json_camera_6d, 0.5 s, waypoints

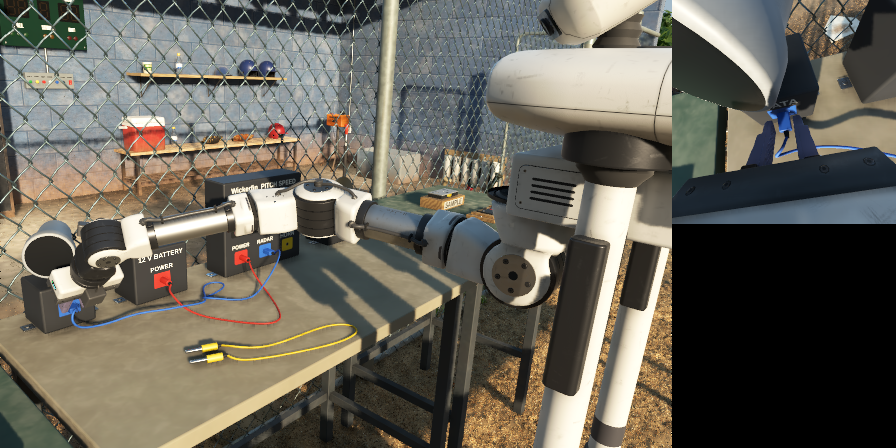R -497 150 989, -55 53 65, 67 -19 72, 26. Base. Camera 500, 4 -96 -28
{"arm": {"position": [-0.497, 0.150, 0.989], "rotation": [-0.501, -0.827, 0.254, 0.670, -0.185, 0.719], "gripper": 0.026}, "base": [0.000, 0.000, 0.000]}

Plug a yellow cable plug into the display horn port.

{"arm": {"position": [-0.435, 0.113, 0.946], "rotation": [-0.620, -0.761, 0.189, 0.526, -0.224, 0.820], "gripper": 0.026}, "base": [0.000, 0.000, 0.000]}
